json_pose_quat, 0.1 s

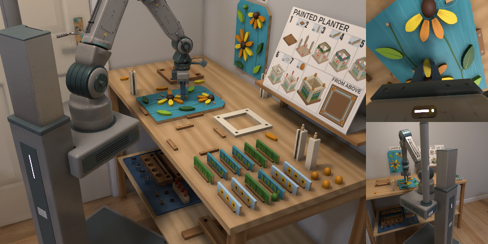R 473 -101 32, 0 0 -100, -79 -61 0, 19. Base. Camera -777 -992 739, 72 51 -48, 58 -82 -1
{"arm": {"position": [0.473, -0.101, 0.032], "rotation": [0.001, 0.898, -0.440, 0.003], "gripper": 0.019}, "base": [0.000, 0.000, 0.000]}

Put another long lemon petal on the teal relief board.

{"arm": {"position": [0.473, -0.101, 0.027], "gripper": 0.000}}
